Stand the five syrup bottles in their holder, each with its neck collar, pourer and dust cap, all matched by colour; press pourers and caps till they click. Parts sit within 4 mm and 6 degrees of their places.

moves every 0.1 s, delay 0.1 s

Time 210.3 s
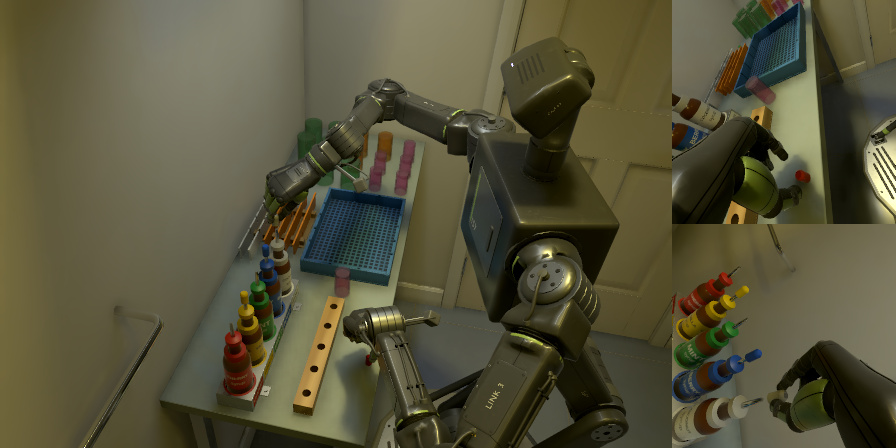C539 R473689486462592509427476436002t515535624i516559626m507545564r490541558l478541552e535662569 L524740440500600500523500403020t515478624i515428626m506456574r490460566l479461560e546690343

hold
L501500500
hold
hold
hold
R502500500
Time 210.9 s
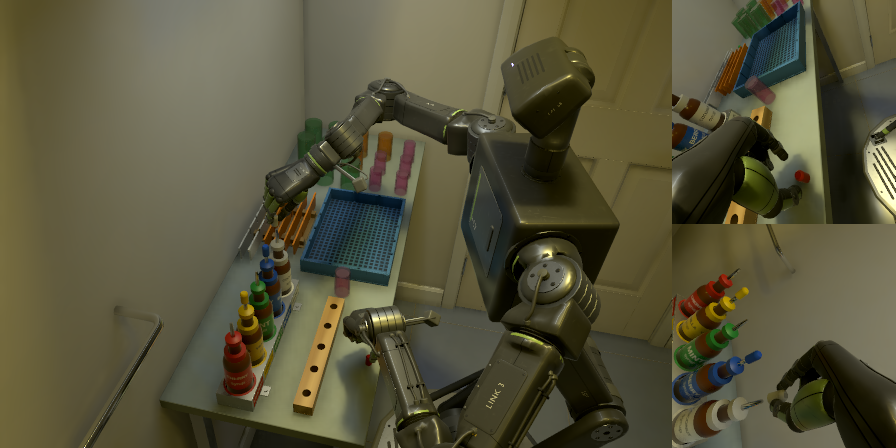C539 R473690486462592508427475436002t515535624i516559626m507545564r490541558l478541552e535662569 L524740440500600500523500403020t515478624i515428626m506456574r490460566l479461560e546690343

hold
hold
hold
R501499499503500498500
R501500498505500496500
R501503498504500496500 L501499500
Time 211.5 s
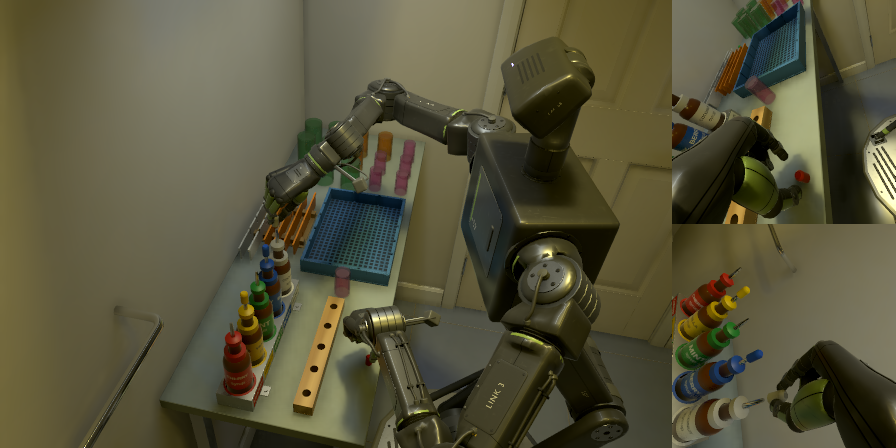C539 R474690486464593510427479435002t515535624i516559626m507545564r490541558l478541552e533661568 L524740440500600500523500403020t515478624i515428626m506456574r490460566l479461560e546690343

R501505498502500498500
R501506499501500499500
R502507500
hold
hold
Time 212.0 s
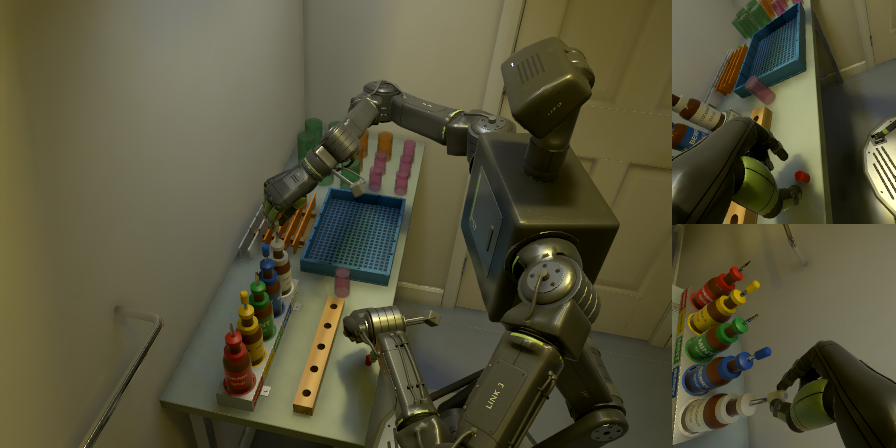C539 R474693486467594513426483435002t515535624i516559626m507545564r490541558l478541552e532662567 L524740440500600500523500403020t515478624i515428626m506456574r490460566l479461560e546690343

hold
R501503500
R501506500
R501506500
R501504500
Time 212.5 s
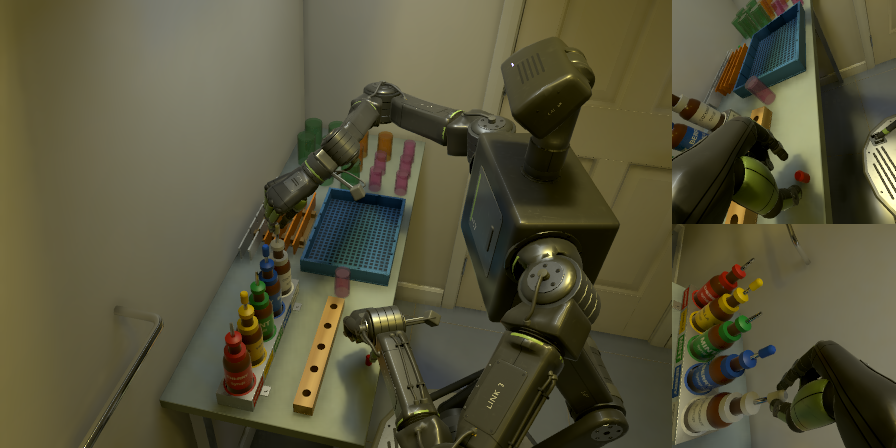C539 R474695486467594513426483435002t515535624i516559626m507545564r490541558l478541552e533663567 L524740440500600500523500403020t515478624i515428626m506456574r490460566l479461560e546690343

R501502500
hold
hold
R501498500t501504499i501496498 L501504500t500494500i499505500
Rt500499500i500499500 L502510501
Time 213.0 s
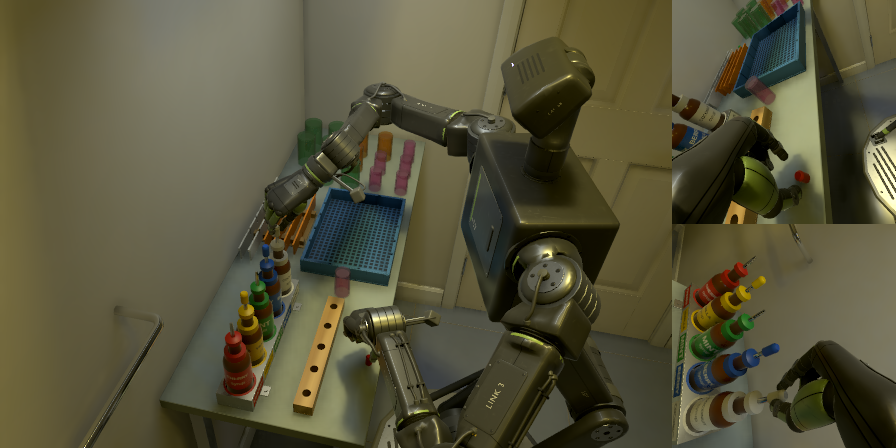C539 R474696486467593513426483435003t515535624i516559626m507545564r490541558l478541552e533663567 L524740440500600500523500403020t515477624i515429626m506456574r490460566l479461560e547690344

Rt500498500i500502500 L502514501501500501500t500494500i500506500
R501498500t500496500i499504500 L501515500t500495500i501506500
R501496500t500494500i499507500m500500502r500500502l500500502 L501513500t500496500i501506500
R501495500m500498504 L501509500t500496500i500506500
Rt500497500i500503500m500499503r500499506l501497503 L501504500t500495500i500506500
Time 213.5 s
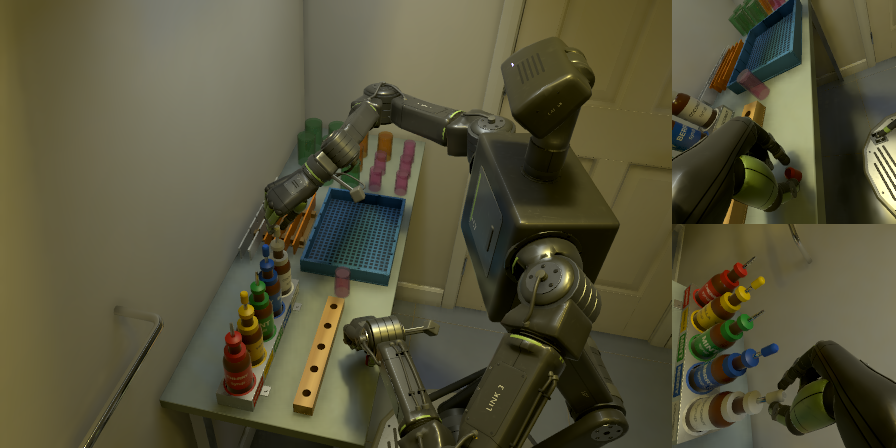C539 R474696486467594513426483435011t515529625i515565626m507545565r490541559l478541553e533663567 L524748441500600501523501403007t515469625i516438626m506456574r490460566l479461560e549693344

Rm500498505l501498504 Lt500495500i501506500
Rm500498504r500499504 Lt500499499i500503499
Rm500499504r500500502 Lt501495498i501506498m500500499r500500499l500500499
Rr500500502l500500502 Lt501492497i501508497m500500497r500500497l500500497
Rm500501502
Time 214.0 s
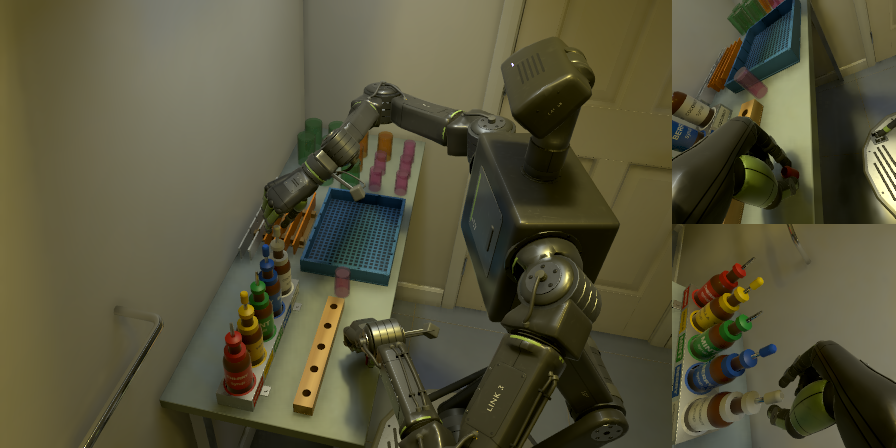C539 R474695486467593513426483435012t515527624i515567626m507542571r490540564l479539557e533663567 L524748441499600501523501403003t515467624i516442626m506456574r490460566l479461560e549694344

Rl500500502 Lm500500497r500500497l501500497
Lm500500497r500500497l501499497
R501497499t500495500i500505500m500501501 L501497500m500500497
R501490499 L500487500m500500497r500500497l500500498
R501483501m499501501 L498476499500499500500m500500497r500499498l500500498
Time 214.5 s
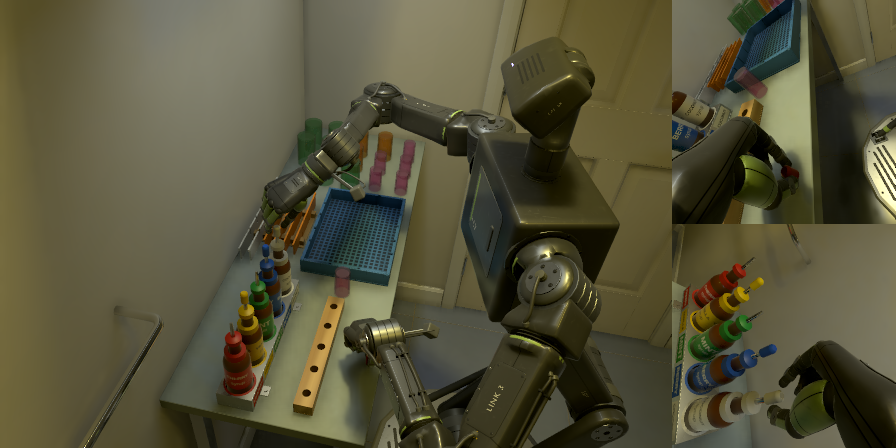C539 R474695486467593513426483435014t515526625i515568626m507543573r490540566l479539560e533663567 L524748441499600501523501403002t515466624i516442626m506456569r490460561l479460555e549693344

R501481507500503500500 L490465497500496500500
R501481515500506500500 L482459495500493500500m500500497r500499499l500499498
R503484528500510500500 L476457493500490500500
R505488540500515500500 L472459491499488500500r500499499
R505496545499517498500 L468462491499487500500
